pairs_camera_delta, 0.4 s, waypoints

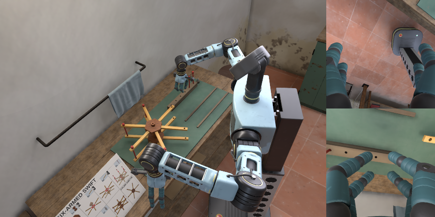R 124 -135 1749, 7 67 74, -48 68 -56, 23, tips 19 -20 131, 19 19 131, -19 19 131, -19 -19 131. L -10 303 985, 11 67 73, 17 -74 65, 112, tips 19 66 131, 19 -66 131, -19 -66 131, -19 66 131. Base. Camera 1404, -11 -68 -73

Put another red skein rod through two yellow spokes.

R: position x=+44 y=-121 z=+121 rotation rx=+2.3 ry=+6.1 rz=+7.7 grip=+1 thumb thumb_x=+0 thumb_y=+0 thumb_z=+0 index index_x=+0 index_y=+0 index_z=+0 ring ring_x=+0 ring_y=+0 ring_z=+0 | L: position x=+0 y=+0 z=+0 rotation rx=+0.0 ry=+0.0 rz=+0.0
